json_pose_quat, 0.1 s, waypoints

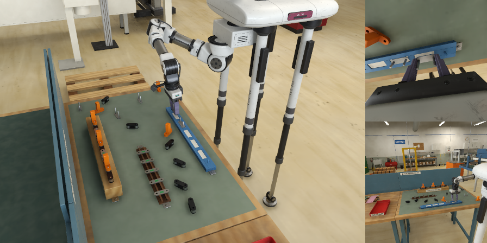R 536 131 914, -9 0 -100, 1 -100 0, 43. Base. Camera 990 1347 1738, -31 -76 -57, -93 37 1
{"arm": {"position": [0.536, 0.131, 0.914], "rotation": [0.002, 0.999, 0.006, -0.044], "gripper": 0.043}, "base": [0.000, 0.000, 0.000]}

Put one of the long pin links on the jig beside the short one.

{"arm": {"position": [0.534, 0.135, 0.909], "rotation": [0.000, 0.999, 0.000, -0.045], "gripper": 0.030}}
